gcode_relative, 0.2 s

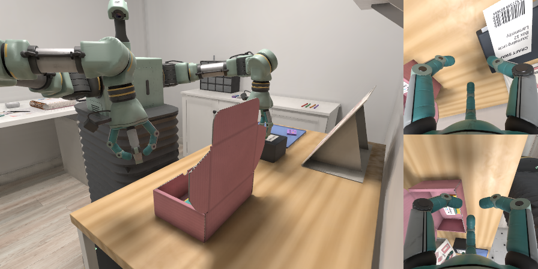R 463 -237 142, 13 9 -99, -87 48 -7, 35, tips 0 -25 133, 22 13 133, -22 13 133. L 538 207 121, 0 0 -100, -15 99 0, 69, tips 0 43 146, 36 -21 146, -36 -21 147. Base. Camera 941 -528 396, -64 70 -33, 74 68 1

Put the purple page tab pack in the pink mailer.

T1 G91 G1 X0.0 Y0.0 Z0.0 A0.0 B0.0 C0.0 S34.2
T2 G91 G1 X-5.1 Y45.2 Z-0.1 A0.0 B0.0 C1.5 S68.8
